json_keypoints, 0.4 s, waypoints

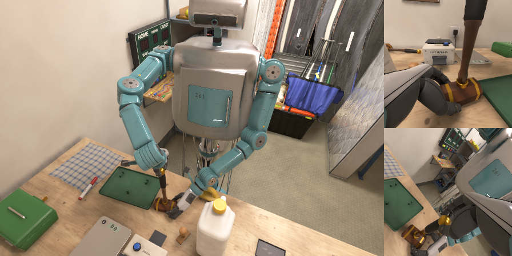R 442 -109 1184, 1 0 -100, -100 -7 -1, 21, tips 15 29 124, 24 66 125, 6 65 125. L 442 -82 932, 2 -67 -74, -100 -3 0, 49, tips 16 -13 124, 21 -77 125, 5 -77 125. Base. Camera 910 142 1829, -74 -20 -64, -27 96 1
{"right": {"points": [441.6, -108.6, 1303.7, 462.8, -107.6, 1183.8, 421.9, -110.6, 1183.6], "thumb": [14.9, 29.4, 123.6], "index": [24.0, 66.2, 124.9], "middle": [5.6, 64.7, 124.7]}, "left": {"points": [439.2, -1.5, 1021.1, 407.3, -83.2, 932.2, 476.4, -81.0, 932.2], "thumb": [15.5, -13.2, 124.3], "index": [21.2, -77.1, 125.3], "middle": [5.3, -77.5, 125.3]}, "base": [0.0, 0.0, 0.000]}

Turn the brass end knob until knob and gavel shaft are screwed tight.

{"right": {"points": [443.5, -110.0, 1303.7, 452.7, -120.2, 1183.8, 434.5, -100.9, 1183.7], "thumb": [16.7, 42.9, 120.2], "index": [22.4, 57.9, 122.9], "middle": [5.5, 57.5, 122.1]}, "left": {"points": [438.8, -1.9, 1019.5, 414.3, -83.1, 930.4, 468.4, -81.4, 930.4], "thumb": [17.1, -49.1, 115.3], "index": [20.7, -53.4, 119.5], "middle": [5.2, -64.5, 121.4]}, "base": [-0.2, 0.0, 0.000]}
